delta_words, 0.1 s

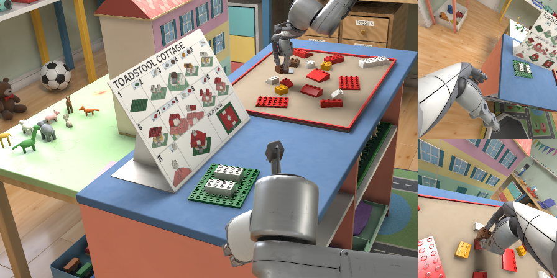R 193 630 1631, 0 100 1, -36 -1 93, 13, tips 15 31 134, 18 72 135, 7 49 67, -11 47 60. L 68 540 682, 49 57 66, 84 -50 -19, 104, tips 9 10 133, 25 -112 135, 6 -113 135, -11 -113 131. Base. Camera 716, -3 48 88, 100 7 0

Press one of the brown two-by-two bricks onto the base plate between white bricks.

R left 10 down 1 near 68 tipnear 1 ccw 6 close 13t509530488i503471488m500499501r500499500 L right 0 B500500500
